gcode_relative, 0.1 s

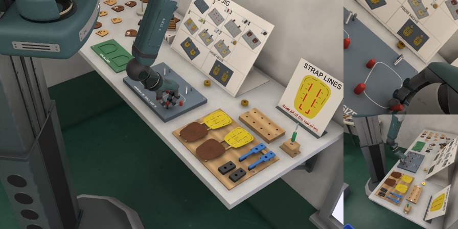R 335 218 859, 1 1 -100, 81 59 1, 1, tips 16 37 124, 25 55 125, 6 52 124. Base. Camera 444 -887 1823, -6 74 -67, 100 10 2

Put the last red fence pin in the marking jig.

G91 G1 X0.1 Y0.0 Z2.9 A0.0 B0.0 C0.0 S0.0
